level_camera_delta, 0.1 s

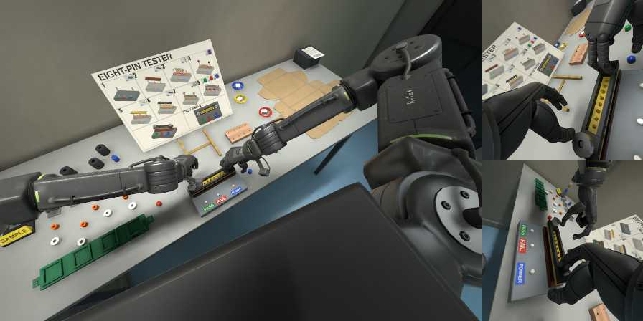R -22 548 287, -2 100 1, -99 -2 11, 42, tips 13 12 104, 20 65 105, 5 67 105, -8 34 55, -18 33 50. L -165 540 270, 0 100 -1, -4 -1 -100, 40, tips 10 -14 104, 20 -67 106, 6 -67 105, -8 -34 55, -18 -33 49. Base. Camera 1434, 0 86 51, 100 0 0

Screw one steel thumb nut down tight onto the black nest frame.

R502507500499500498503t500500500i500502500m500504502l500500500 L518501491500500500499t505500500i500500500m500500500r500500500l500500500 B500500500
